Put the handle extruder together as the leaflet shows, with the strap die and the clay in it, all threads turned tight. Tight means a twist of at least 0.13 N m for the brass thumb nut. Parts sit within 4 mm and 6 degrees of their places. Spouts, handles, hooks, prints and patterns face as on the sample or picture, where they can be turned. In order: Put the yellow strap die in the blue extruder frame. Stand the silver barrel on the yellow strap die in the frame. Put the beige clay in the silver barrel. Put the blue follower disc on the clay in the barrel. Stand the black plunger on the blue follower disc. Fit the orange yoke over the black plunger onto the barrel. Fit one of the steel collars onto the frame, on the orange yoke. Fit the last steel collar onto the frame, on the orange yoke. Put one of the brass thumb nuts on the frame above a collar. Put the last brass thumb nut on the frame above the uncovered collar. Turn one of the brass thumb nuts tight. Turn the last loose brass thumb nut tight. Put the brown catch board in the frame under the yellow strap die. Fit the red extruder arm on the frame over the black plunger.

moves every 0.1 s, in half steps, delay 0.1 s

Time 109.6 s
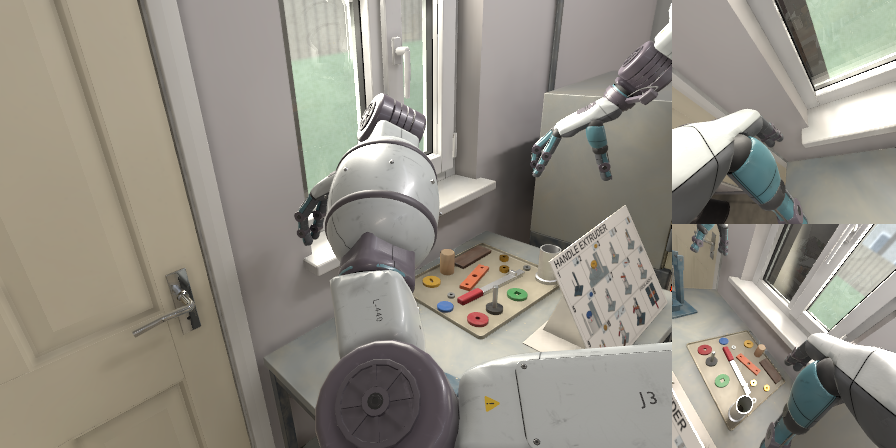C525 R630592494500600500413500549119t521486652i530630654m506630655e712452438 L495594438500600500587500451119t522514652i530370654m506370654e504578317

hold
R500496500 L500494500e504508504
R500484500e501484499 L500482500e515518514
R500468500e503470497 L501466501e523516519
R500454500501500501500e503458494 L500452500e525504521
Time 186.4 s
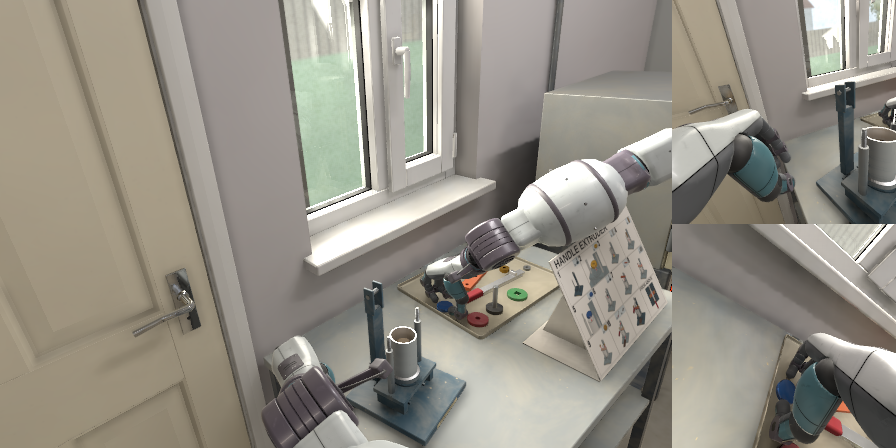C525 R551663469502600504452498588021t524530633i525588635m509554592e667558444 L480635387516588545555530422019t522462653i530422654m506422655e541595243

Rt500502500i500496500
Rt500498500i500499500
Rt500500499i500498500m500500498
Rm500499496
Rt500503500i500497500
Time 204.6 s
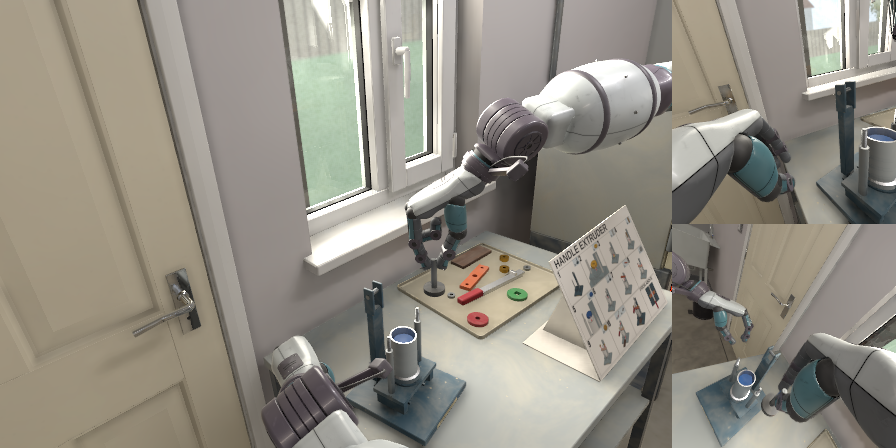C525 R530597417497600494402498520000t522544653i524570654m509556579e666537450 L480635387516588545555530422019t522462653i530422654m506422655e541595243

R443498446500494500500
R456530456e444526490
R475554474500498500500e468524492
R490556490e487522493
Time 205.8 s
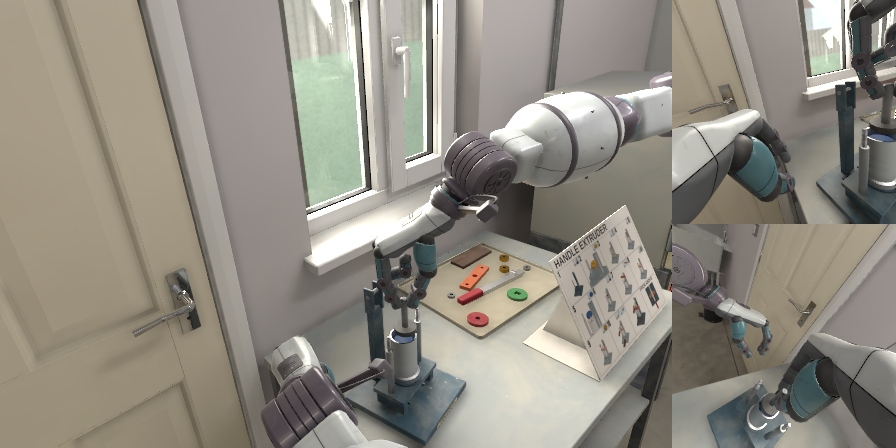C525 R518608405498600494401499516000t522544653i524570654m509556579e653545447 L480635387516588545555530422019t522462653i530422654m506422655e541595243

hold
hold
R498504501
R498508504
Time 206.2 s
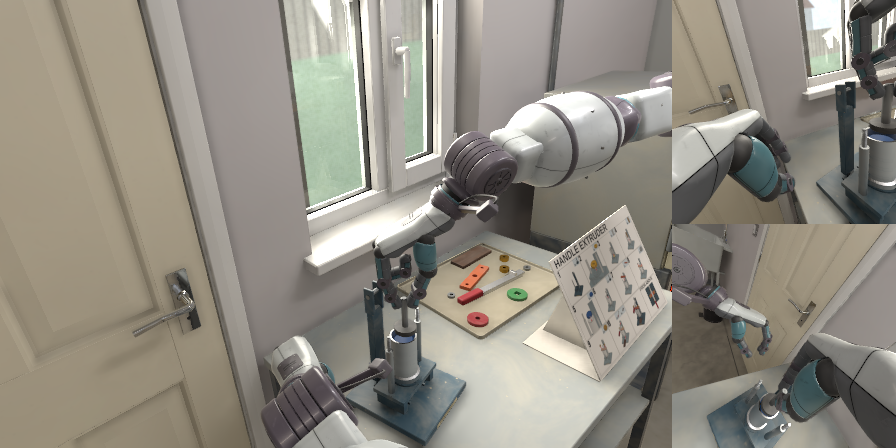C525 R518609405497600494401498516000t522544653i524570654m509556579e653545447 L480635387516588545555530422019t522462653i530422654m506422655e541595243

R498514504498500501500
R497514502
R498516501
R500516500
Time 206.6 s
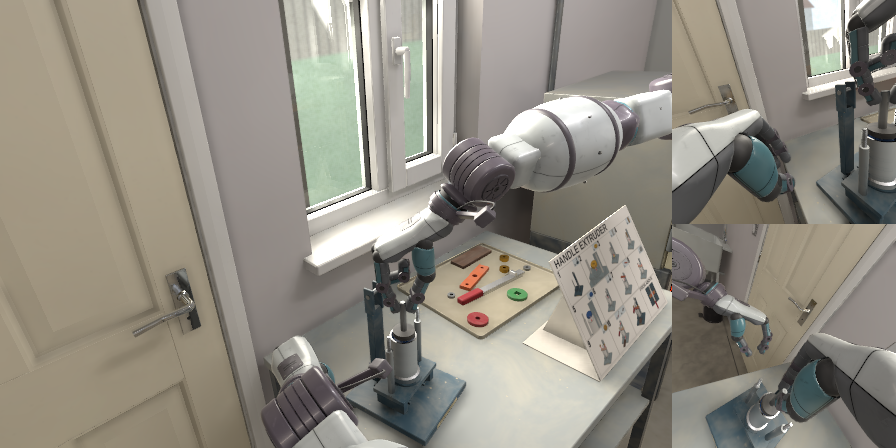C525 R518612406497600493401498516000t522544653i524570654m509556579e653547447 L480635387516588545555530422019t522462653i530422654m506422655e541595243

R500516500
R500512500
R500506500
hold
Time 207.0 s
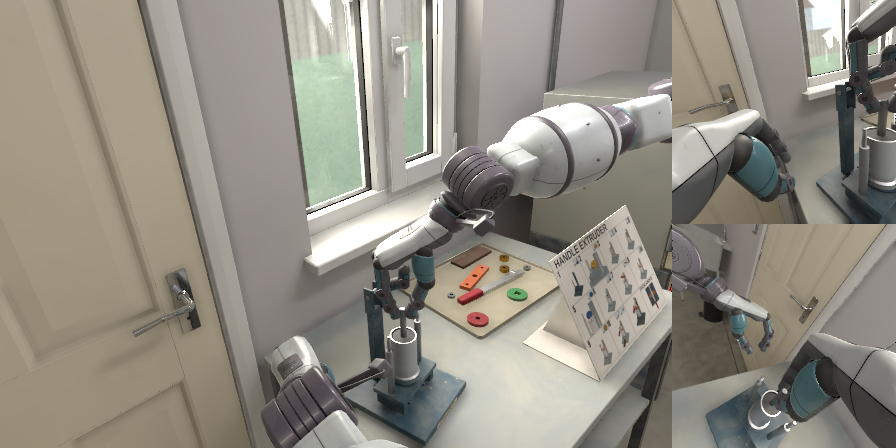C525 R518614406497600493401498516000t522544653i524570654m509556579e653548446 L480635387516588545555530422019t522462653i530422654m506422655e541595243

R500500500
hold
Rt503513496i502489496
Rt501504499i501496499
Rt500499500i500501500
hold
Rt500499500
Ri500501500
Rt500497500i499503500
hold
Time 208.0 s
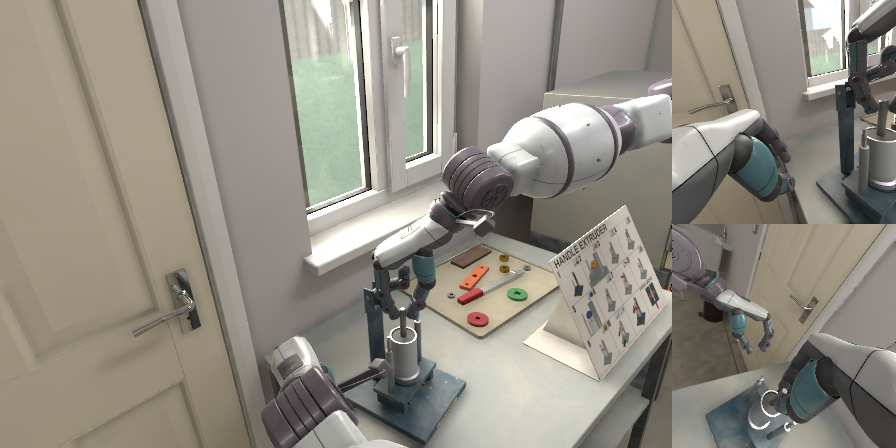C525 R518614406497600493401498516003t521541653i524573655m509556579e653548446 L480635387516588545555530422019t522462653i530422654m506422655e541595243

hold
Ri499502500m500498504
Ri500502500m500499505
Ri500502500m500499509
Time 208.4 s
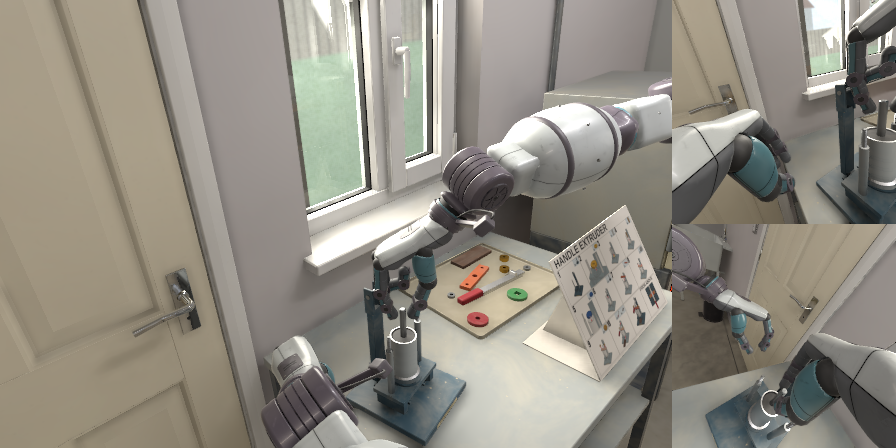C525 R518614406497600493401498516005t521540653i524576655m509554583e653548446 L480635387516588545555530422019t522462653i530422654m506422655e541595243

Rm500500507
Rm500500504
Rm500500503
Rm500500503
R500498500
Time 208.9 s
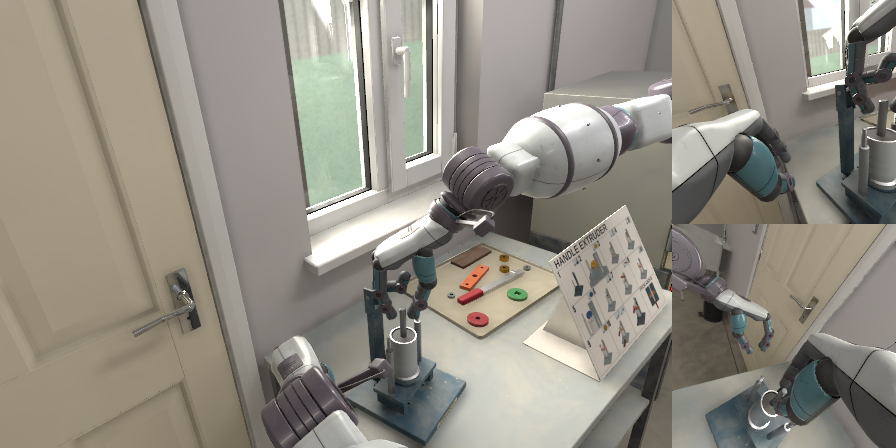C525 R518614406497600493401498516005t521540653i524577655m509554590e653548446 L480635387516588545555530422019t522462653i530422654m506422655e541595243

R500494500m500500503
R500486500
R502478503500502500500
R512472519
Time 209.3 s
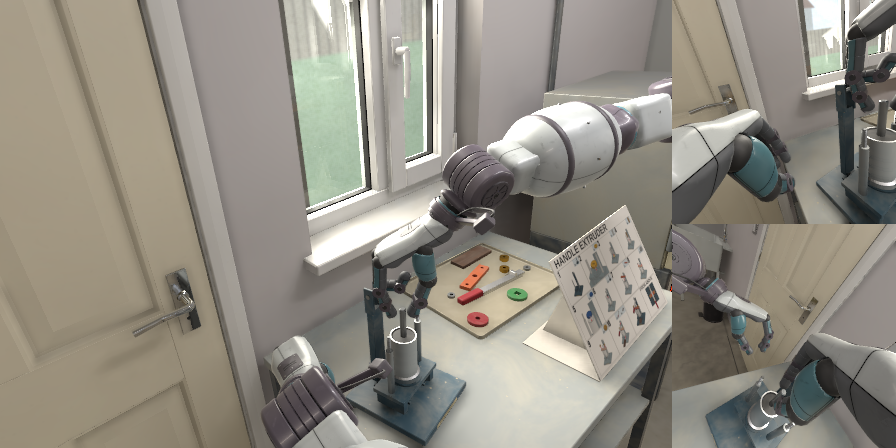C525 R518612406497600493401498516005t521540653i524577655m509554593e653547447 L480635387516588545555530422019t522462653i530422654m506422655e541595243

R524474537501504502500t500501500i500499500
R540494558501508502500t500504500i500496500
R552520574502512499500
R555534581502512499500t500504500i501495500e559474508
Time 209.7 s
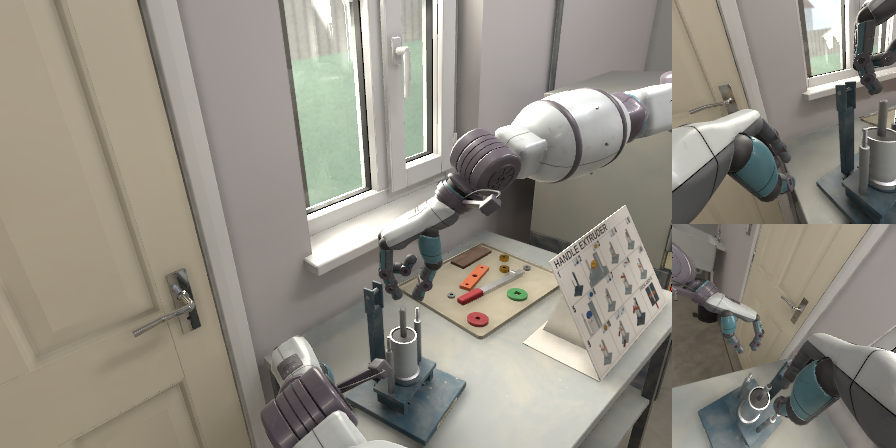C525 R524610415496600494402497521002t521542653i524574655m509554593e663542448 L480635387517588545555530422019t522462653i530422654m506422655e541595243

R555534581502512499500t500503500i501495500e558472506
R554532582503512500500t500503500i501495500e555476503
R555534581503514500500t500503500i500495500e551478501
R555536581502514499500t500503500i500495500
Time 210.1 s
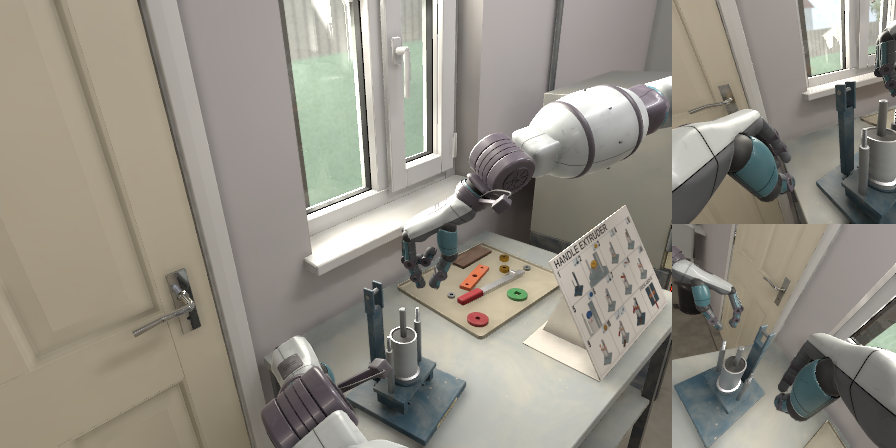C525 R537618435496600496405497531000t522546653i525568655m509554593e675537449 L480635387516588545555530422019t522462653i530422654m506422655e541595243

R555534581502512499500t499503500
R554532582502512499500t499504500
R555532581503512500500t500504500
R555534581503514500500t501503499i501496499m500500499
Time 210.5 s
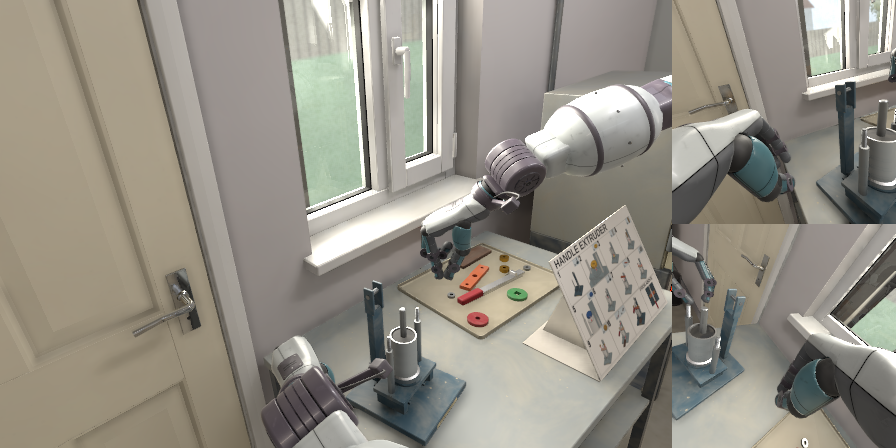C525 R548624451496600497408498539000t521548653i525566655m509554593e684533449 L480635387516588545555530422019t522462653i530422654m506422655e541595243

R555534581502514499500t501503499i501495499m500500497
R555532581502512499500
R555532581502512499500t500504499m500500496
R552534581503514500500m500500497
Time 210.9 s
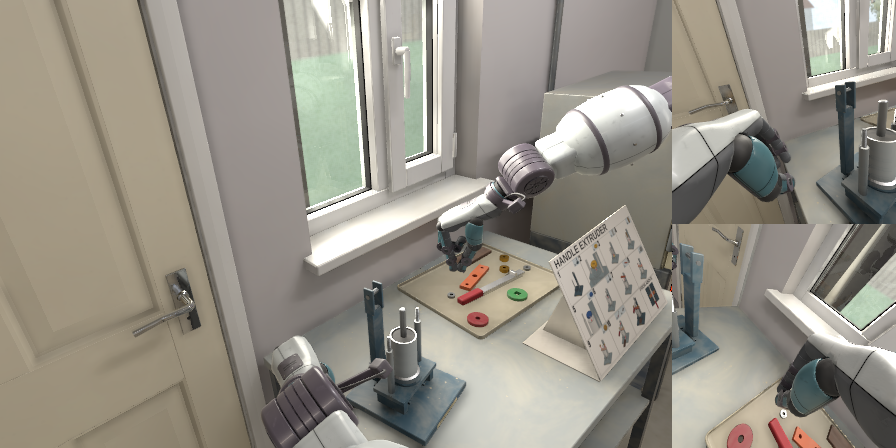C525 R561632471497600498412498548000t522549653i525565655m509554590e690530448 L480635387516588545555530422019t522462653i530422654m506422655e541595243

R555534581504514499500m500500497
R555532581503512498500m500500497
R555532581502512499500t500503499
R552534581503512500500
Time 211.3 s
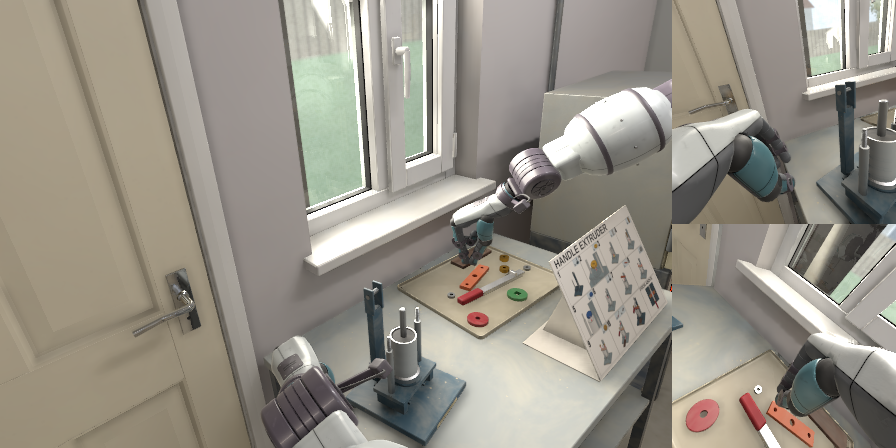C525 R571639486497600500417498555000t521549653i525565655m509554586e693529448 L480635387516588545555530422019t522462653i530422654m506422655e541595243

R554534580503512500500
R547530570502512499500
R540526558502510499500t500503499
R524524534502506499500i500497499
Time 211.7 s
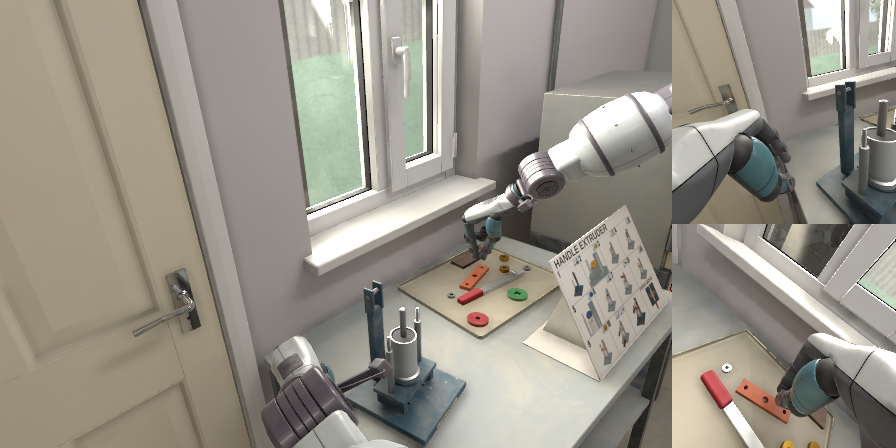C525 R583646503498600501422497563000t521549653i525565655m509554586e693530448 L480635387516588545555530422019t522462653i530422654m506422655e541595243

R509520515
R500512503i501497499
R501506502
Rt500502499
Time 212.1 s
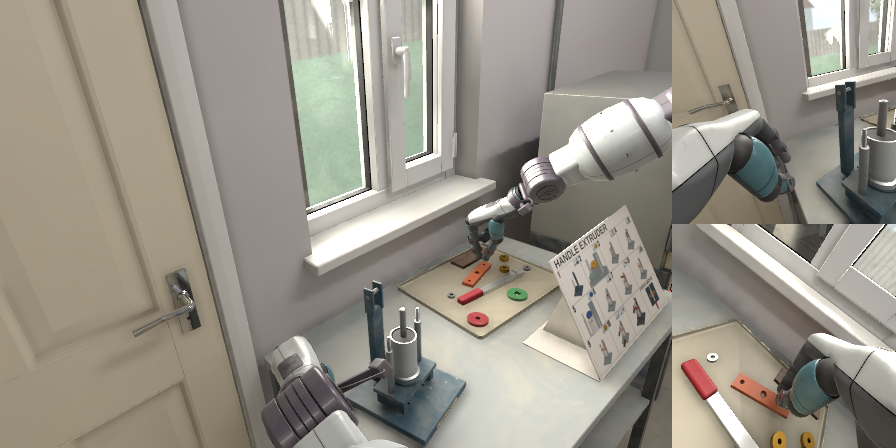C525 R584649505498600501423497564000t521549653i525565655m509554586e692532448 L480635387516588545555530422019t522462653i530422654m506422655e541595243

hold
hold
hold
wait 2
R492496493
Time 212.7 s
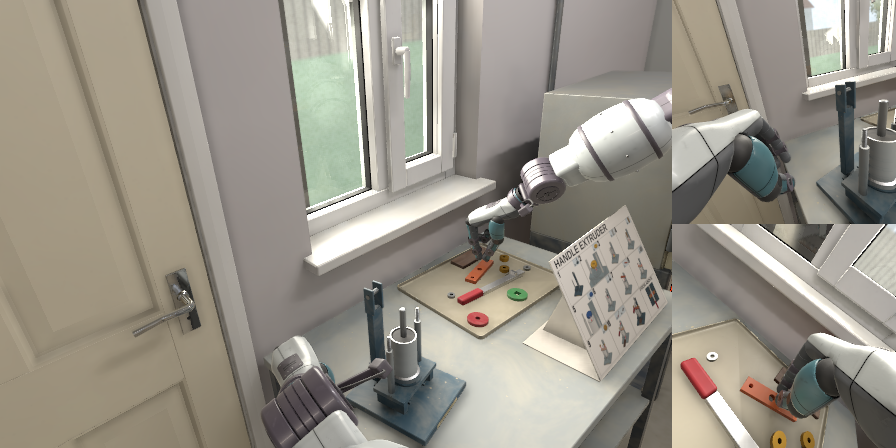C525 R584649505498600502423497564000t521548653i526565655m509554586e692532448 L480635387516588545555530422019t522462653i530422654m506422655e541595243

R485490484
R471488469e494494502
R463490458
R467500467
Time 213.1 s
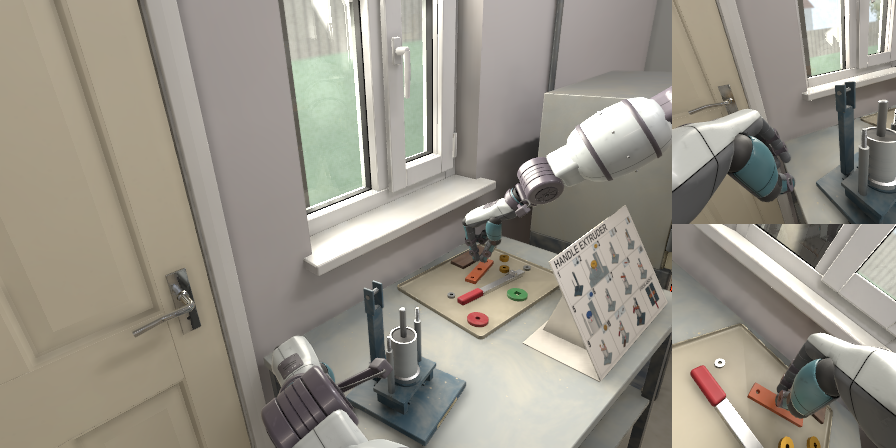C525 R578647498498600502423497564000t521548653i526565655m509554586e691531448 L480635387516588545555530422019t522462653i530422654m506422655e541596243

R485512484
R496514495
R499508498
hold
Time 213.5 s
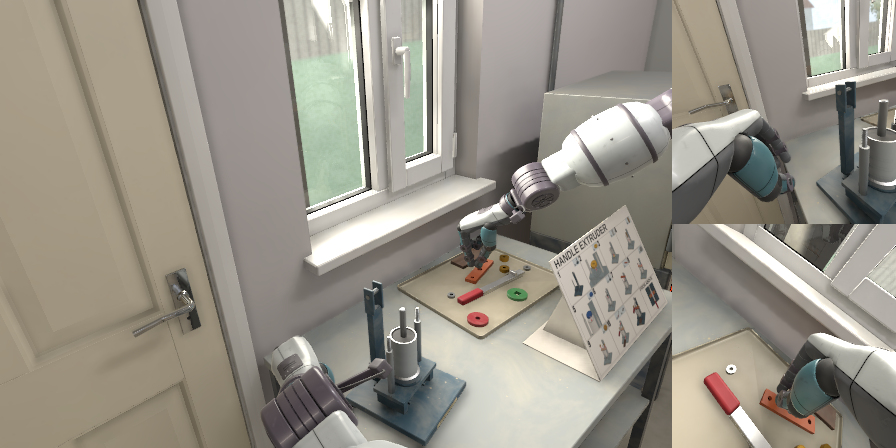C525 R577649497498600502423497564000t521548653i526565655m509554586e690533448 L480635387516588545555530422019t522462653i530422654m506422655e541595243

hold
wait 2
R500500500
hold
hold
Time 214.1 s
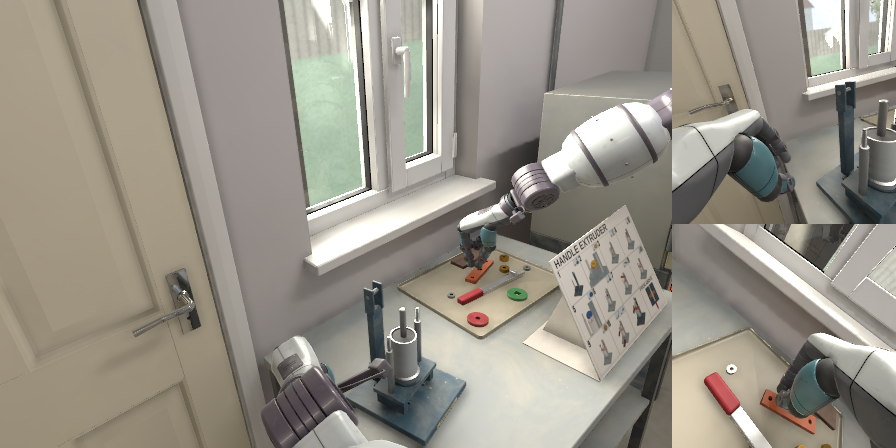C525 R577649497498600502423497564000t521548653i526565655m509554586e689533448 L480635387516588545555530422019t522462653i530422654m506422655e541595243

R500502500
R500508500502500499500
R500516500503500500500
R500522500
R500526500
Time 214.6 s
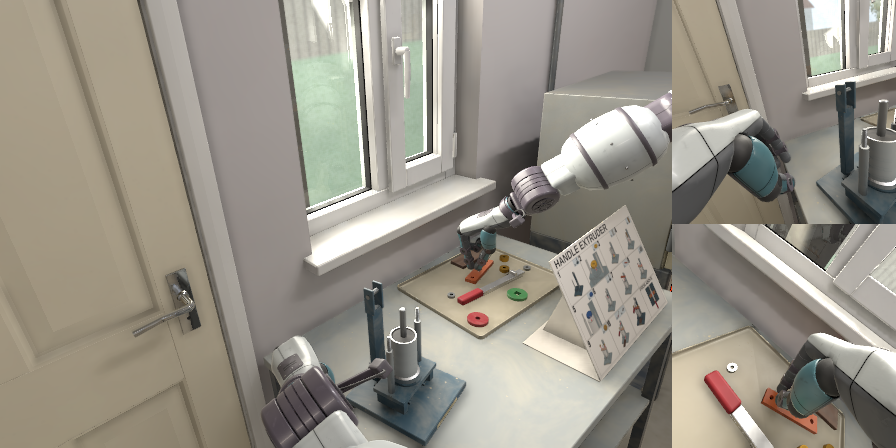C525 R577653497498600503423496564000t521548653i526565655m509554586e689535448 L480635387516588545555530422019t522462653i530422654m506422655e541595243

R499526498
R499518498
R500510500
R501506502t501505498i501493498
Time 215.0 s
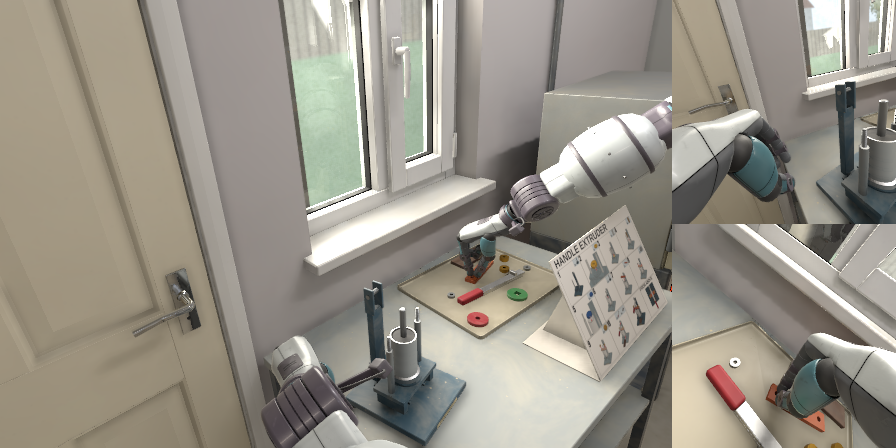C525 R576656497497600503423496564000t521548653i526565655m509554586e687537448 L480635387516588545555530422019t522462653i530422654m506422655e541595243

Rm500500501
Rt501506499
hold
R500504500i500493498
hold
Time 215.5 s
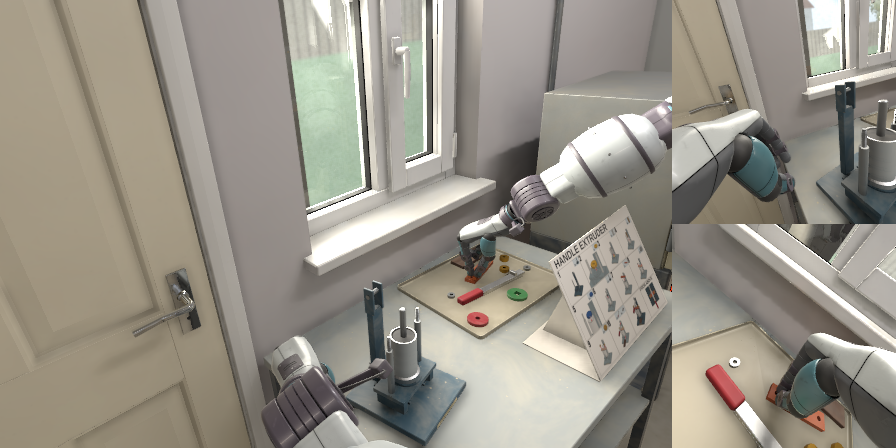C525 R577656497498600503423496564000t521548653i526564655m509554586e687537448 L480635387516588545555530422019t522462653i530422654m506422655e541595243

R494502499500502500500
R492500499500506500500t501509498i501492498m500500501
R486500495500508500500t501510497i501492497
R482502493500510500500t501511497i502491497m500500499
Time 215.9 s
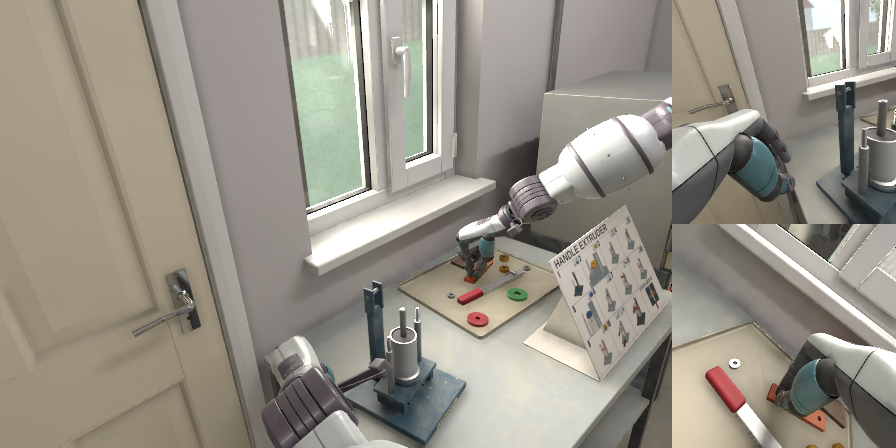C525 R575656497498600503425496566000t521548654i525563655m509554587e686538448 L480635387516588545555530422019t522462653i530422654m506422655e541595243

R478502494500512500500t501508497i501494498
R474502492500514500500t501507498i501494498
R473502491500516500500i501492497m500500501
R474500492502516499500t501504499i499500500m500500502
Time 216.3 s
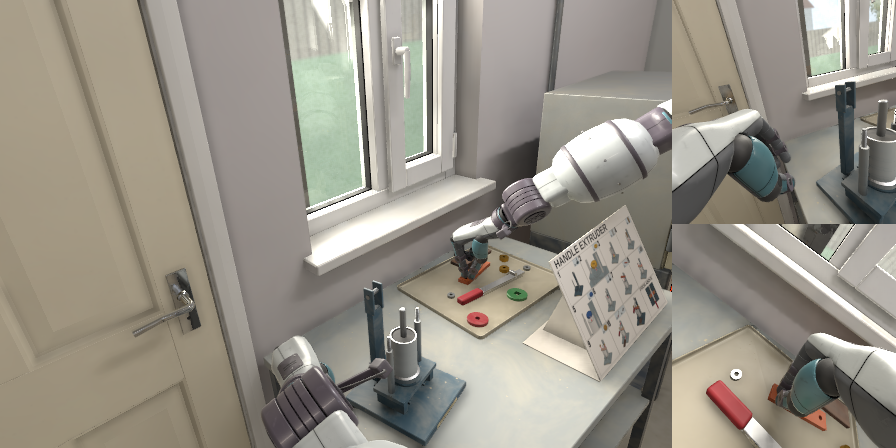C525 R570656495498600503431496573000t521548653i525563654m509554586e683541448 L480635387516588545555530422019t522462653i530422654m506422655e541595243

R474500492502514499500t501510497i501492497m500500503
R474502492500512500500t501505499i500501500m500500503
R474502492500512500500t502511497i502490496m500501500
R473504491499512498500t502508498i501495498m500500498
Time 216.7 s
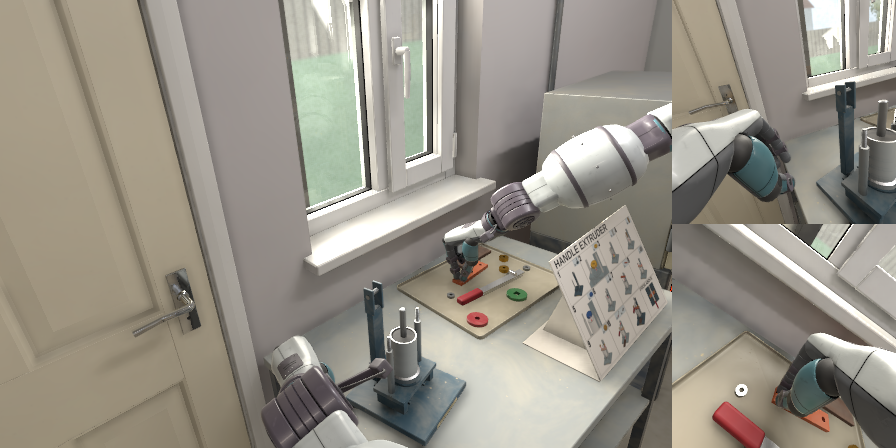C525 R564656494498600504440496580000t521549653i525564655m509554589e679545447 L480635387516588545555530422019t522462653i530422654m506422655e541595243

R470504490499510498500t501507498i501491497
R470504490500510500500
R471504492500510500500t501508498i501493498
R475504494502510499500t501507498i501492497e473512498
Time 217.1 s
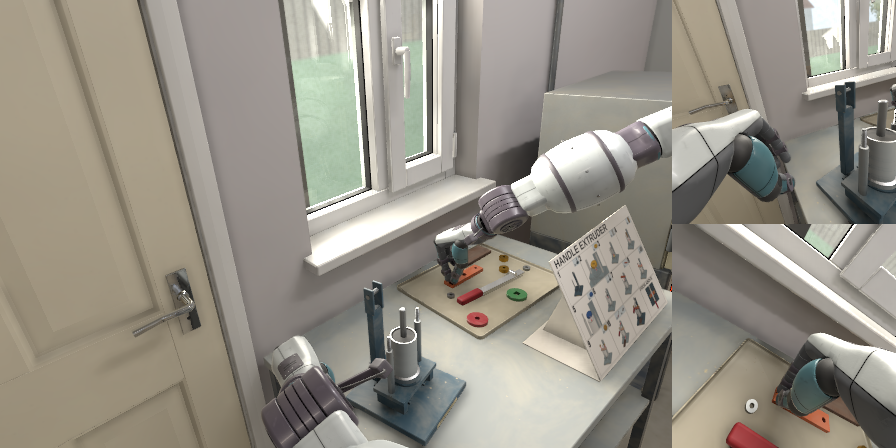C525 R559656492499600504446496584000t520549653i525564655m509554587e674549447 L480635387516588545555530422019t522462653i530422654m506422655e541595243

R478504494502508499500t502508498i501494498
R484504495500506500500i501493498m500500499
R492504496t502507498i502491497
R496500498i501493498
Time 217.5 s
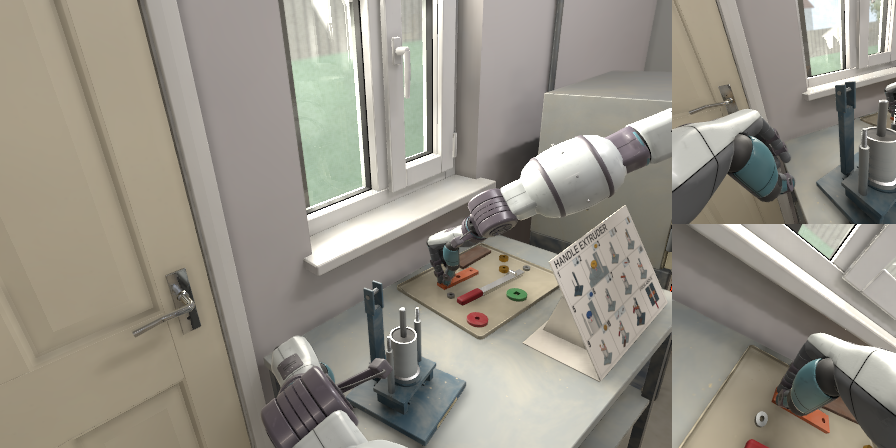C525 R555655491499600504451496587000t520549653i525564655m509554586e671550446 L480635387516588545555530422019t522462653i530422654m506422655e541595243

R499494498t502506498i501495498m500500501
R500484500t502508498i501493498m500501500
R500472500t501502499i499500500m500500501
R500468500t501502500i500502501m500500503
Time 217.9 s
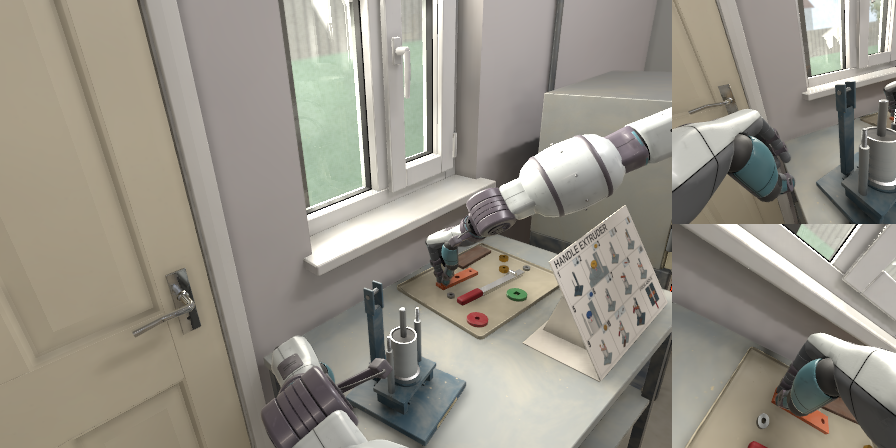C525 R554653491499600504451496587000t521548654i526563655m509554586e672549447 L480635387516588545555530422019t522462653i530422654m506422655e541595243

R501472502t501507498i500496499m500500504
R501484502t501505499i501497499m500500499
Rt501503499i500499500m500500499
Rt501505499i500497499m499500500
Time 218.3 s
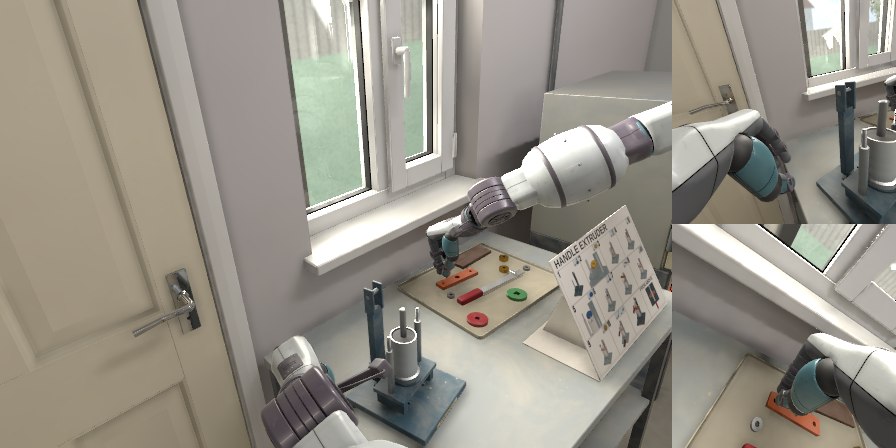C525 R555648491499600504451496587000t520549654i525565655m509554588e673547447 L480635387516588545555530422019t522462653i530422654m506422655e541595243

Ri500496499m499500500
Rm500500499
Rt501503499i501497499
Rt501501499i501499499m500500501
Rt501501499m500500503
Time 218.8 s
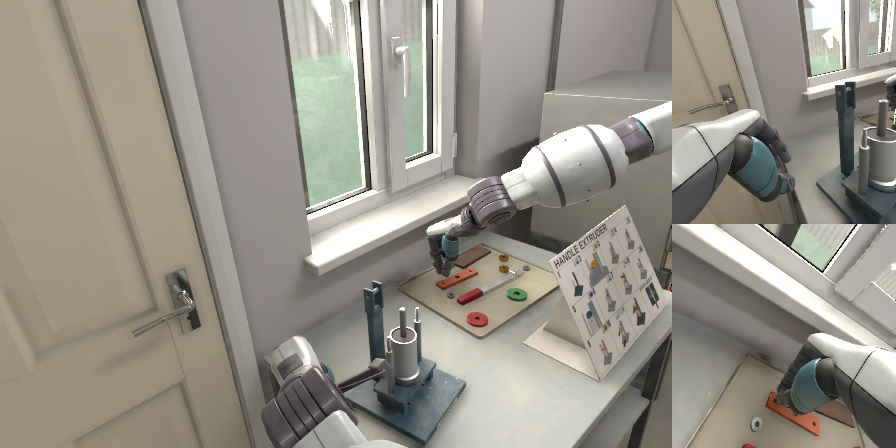C525 R555649491499600504451496587000t520548654i526564655m509554588e673547447 L480635387516588545555530422019t522462653i530422654m506422655e541595243

Rt501502499i500502500m500500504
hold
Ri500502501
hold
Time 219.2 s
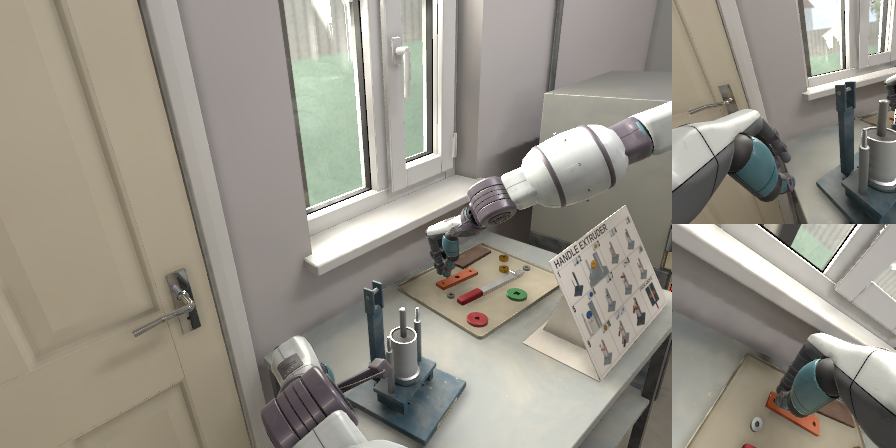C525 R555649491499600504451496587000t521547654i526563655m508554591e673547447 L480635387516588545555530422019t522462653i530422654m506422655e541595243

Rt501504499
Rt501505499i500497499m500500498
Rt501503499i499500500
Rt500489503i498515503m500500499
Rt500472504i497541503m500500501
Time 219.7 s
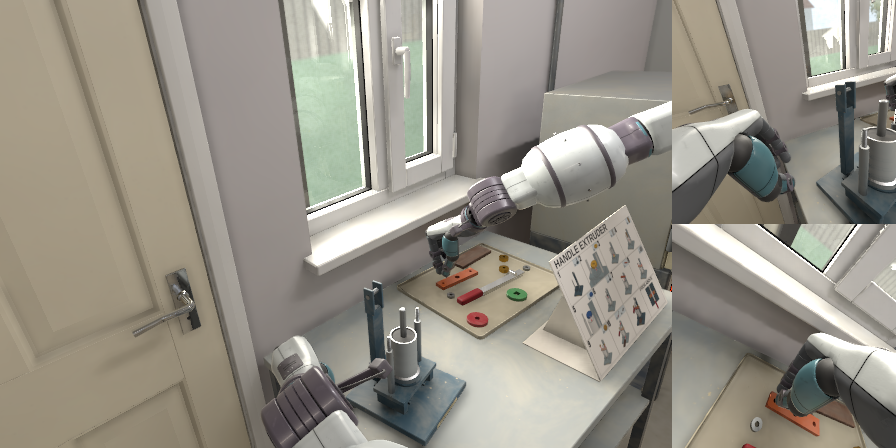C525 R555649491499600504451496587000t521549653i525567656m509554590e673547447 L480635387516588545555530422019t522462653i530422654m506422655e541595243

Rt500450501i497556498m500500503
Rt501450496i499541496
hold
Rt500482496i499513496
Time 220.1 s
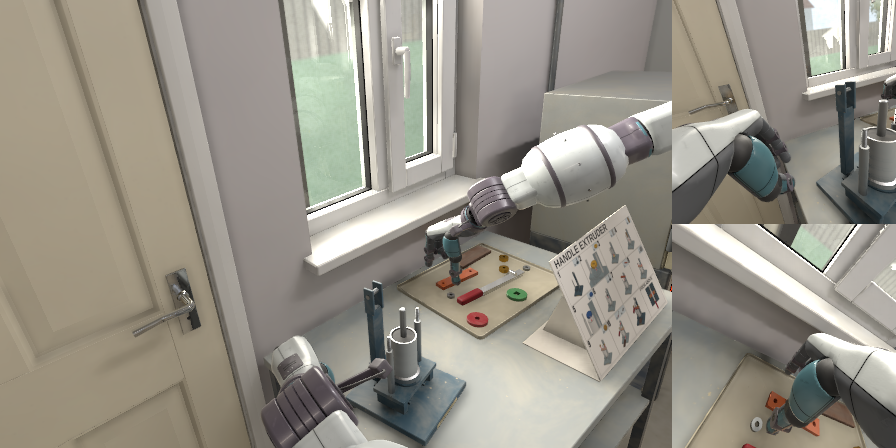C525 R555649491499600504451496587068t522498655i522618656m509554592e673547447 L480635387516588545555530422019t522462653i530422654m506422655e541595243

Ri499511497
hold
hold
hold
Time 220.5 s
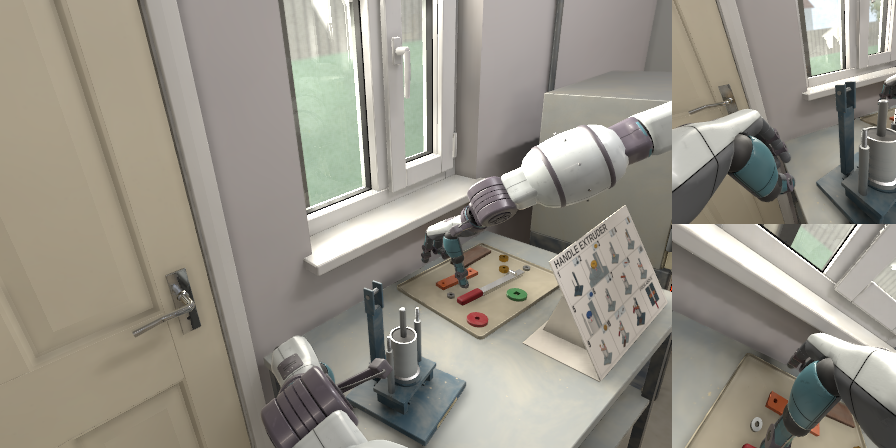C525 R555649491499600504451496587085t521486652i522629653m508554593e673547447 L480635387516588545555530422019t522462653i530422654m506422655e541595243

R502500503498500501500t500508502i500497501
R508504507496500505500t500512502i500494502
R517514512495500509500t500514501i500491502
R521526514493500513500t500511500i500490501
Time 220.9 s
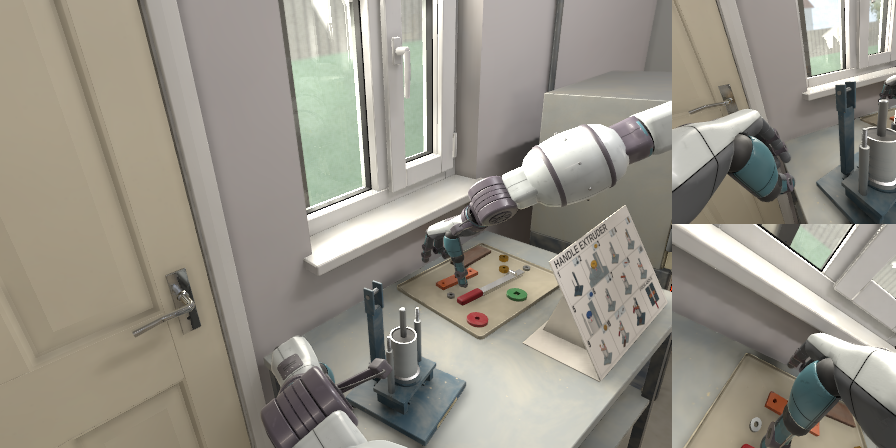C525 R556649492497600502451496587074t521495654i522625654m508554593e675547447 L480635387516588545555530422019t522462653i530422654m506422655e541595243

R516526511t500509500i500490500
R506518505498500504500t500509500i500490500
R501510502t500509499i500490500
Rt501510493i500490497
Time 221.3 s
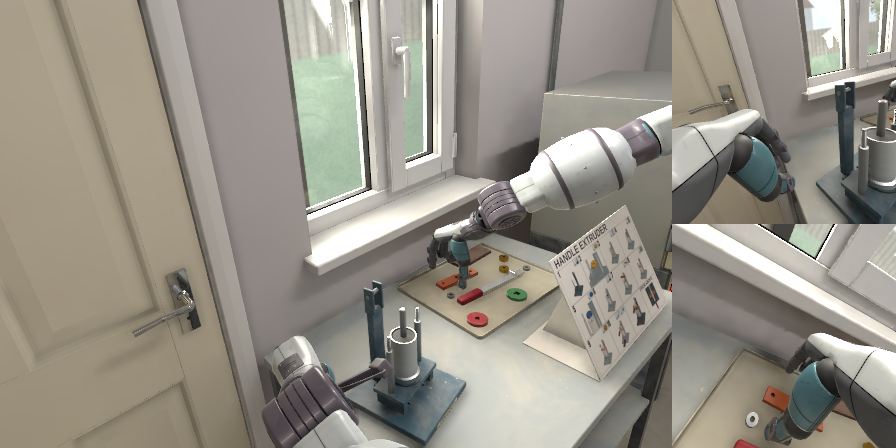C525 R558654493491600499451497587054t521508654i522611655m508554593e676547447 L480635387516588545555530422019t522462653i530422654m506422655e541595243

Rt501510487i500491492
Rt502509484i501491488
Rt501506488i502492485
Rt501506492i502491488
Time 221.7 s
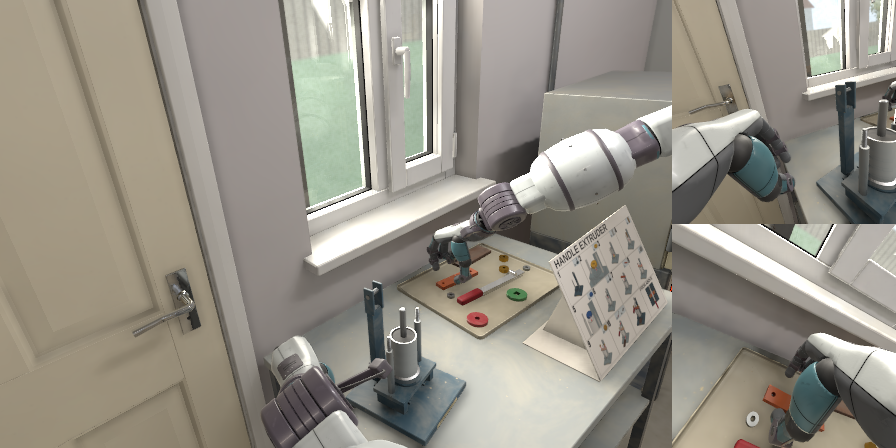C525 R558654493491600499451496587032t524522637i523595642m508554593e676547447 L480635387516588545555530422019t522462653i530422654m506422655e541595243

Rt500508496i502491493
Rt500504498i501495498
hold
Rt500503500i500497500
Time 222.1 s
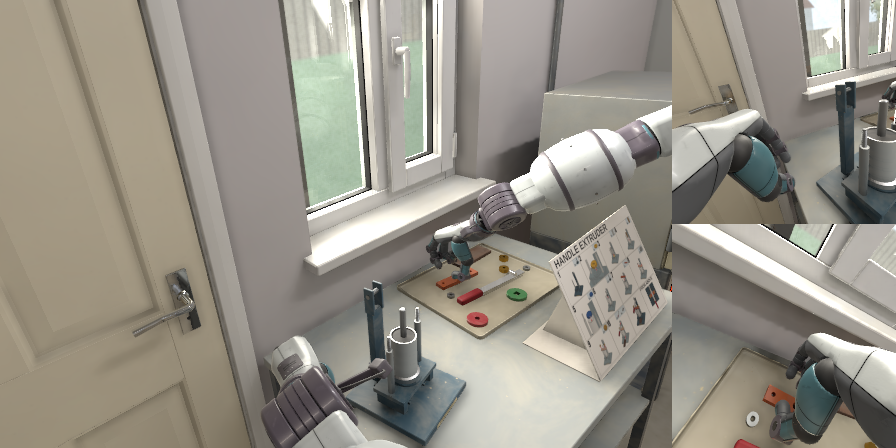C525 R558654493491600499451496587023t524528633i525588635m508554593e676547447 L480635387516588545555530422019t522462653i530422654m506422655e541595243

Rt501500500
Rt500502500
Rt500500499i500499499
Rt501504499i501496499m500500498
Rt500502500i500499500m500500501
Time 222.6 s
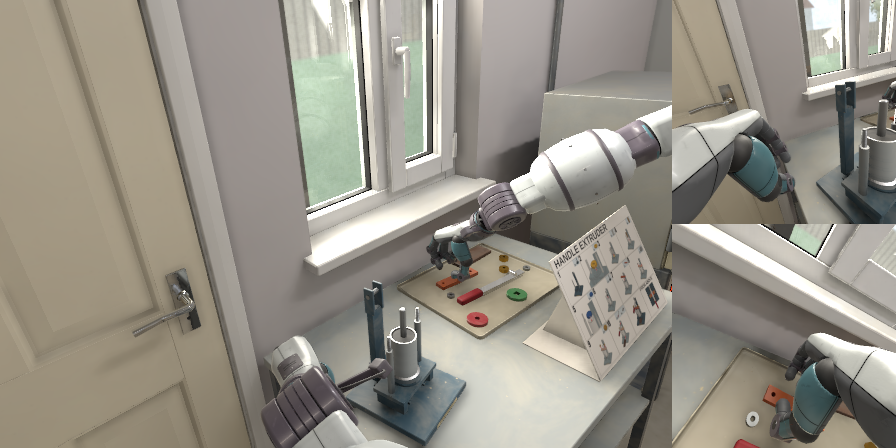C525 R558654493491600499451496587019t524530633i525585635m508554593e676547447 L480635387516588545555530422019t522462653i530422654m506422655e541595243

Rt500502500i500498500m500501500
Ri500502500m500500501
hold
hold
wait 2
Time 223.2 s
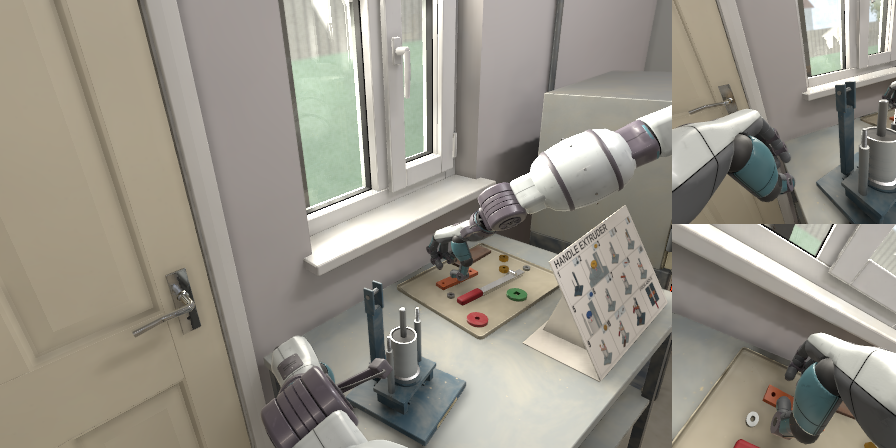C525 R558654493491600499451496587017t524532633i526585635m509554593e676547447 L480635387516588545555530422019t522462653i530422654m506422655e541595243

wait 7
R500506500
R500512500
R498524501
R498532501503500500500
R499536498
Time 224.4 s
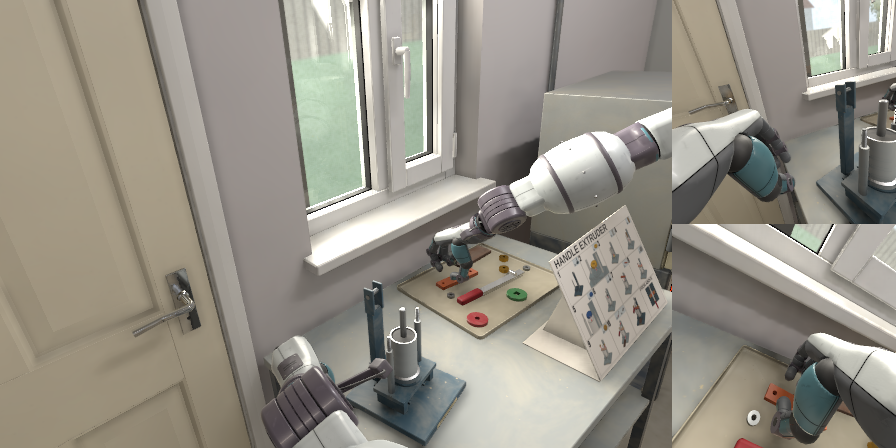C525 R558658494491600499451496587017t524532633i526585635m509554593e675550446 L480635387516588545555530422019t522462653i530422654m506422655e541595243

R499534498
R500526500
R500516500
R500510500
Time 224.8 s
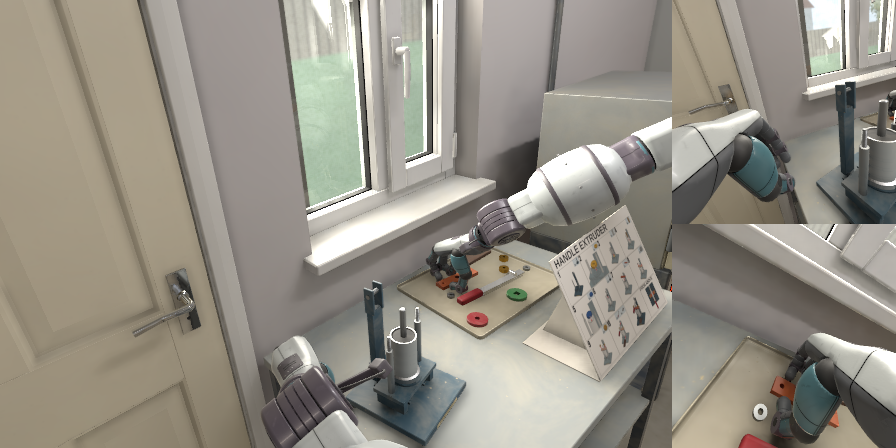C525 R558663494491600500451495587017t524532632i526585635m509554593e673553445 L480635387516588545555530422019t522462653i530422654m506422655e541595243

Rt500499501
R501508502
Rt500502502i500497501
Rt500504501i500496500
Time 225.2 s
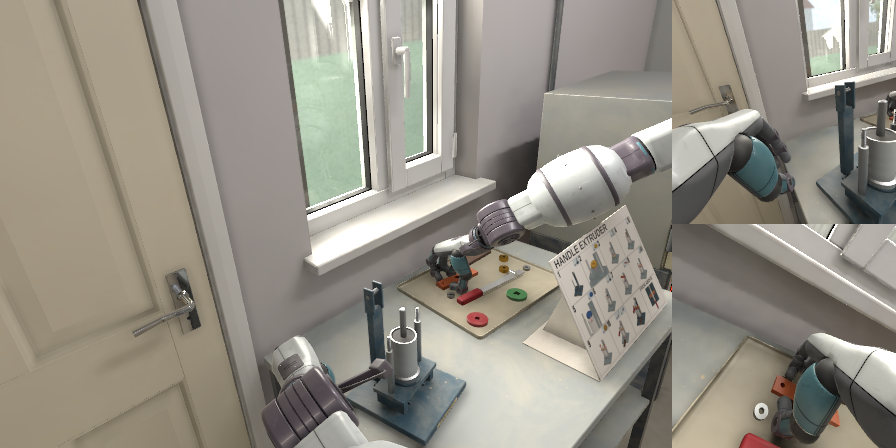C525 R558664493491600500451496587016t524533632i526584635m509554593e673553445 L480635387516588545555530422019t522462653i530422654m506422655e541595243

Ri500495500
Ri500495500
Rt501502500i501496499
Rt501510497i502489495m500500497
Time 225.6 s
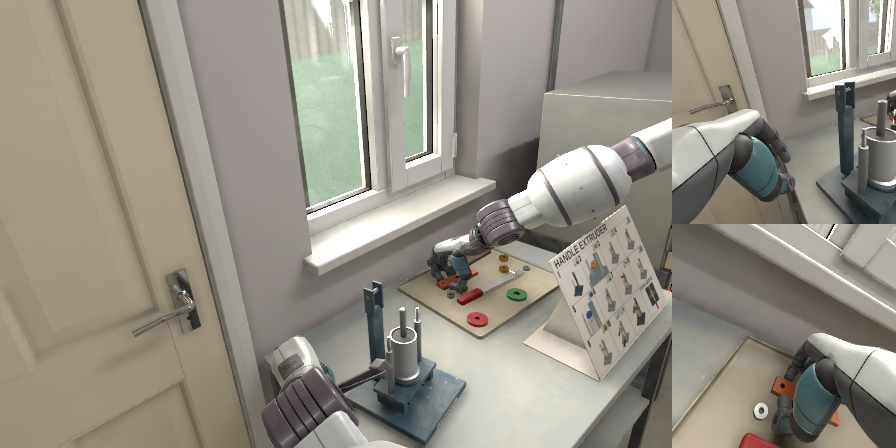C525 R558663493491600500451496587012t524535633i526580636m509554593e673553445 L480635387516588545555530422019t522462653i530422654m506422655e541595243

Rt502518493i503482491m500499496
Rt502520492i503481490
Rt503522491i504479489m500500496
Rm500500496
